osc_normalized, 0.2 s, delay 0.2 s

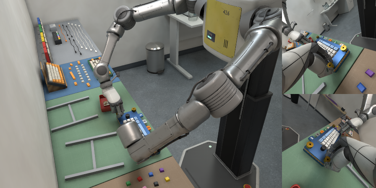R 596 -150 56, 0 -1 -100, -12 99 -1, 17, tips 16 32 134, 26 66 136, 7 65 135, -11 46 61. L 601 136 56, 1 0 -100, 39 92 0, 17, tips 16 -33 134, 26 -66 135, 7 -67 135, -11 -46 60. Base. Camera 826 829 854, -29 -77 -57, -92 39 -7

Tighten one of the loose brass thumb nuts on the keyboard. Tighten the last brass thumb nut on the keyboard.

[0.000, 0.012, -0.003, 0.013, 0.012, -0.656, 0.97, 0.000, 0.000, 0.000, 0.000, 0.000, 0.000, 0.000, 0.000, 0.000, 0.000, 0.000, 0.000, -0.002, -0.001, 0.000, 0.012, -0.002, -0.668, 0.97, 0.000, 0.000, 0.000, 0.000, 0.000, 0.000, 0.000, 0.000, 0.000, 0.000, 0.000, 0.000, 0.000, 0.000, 0.000]
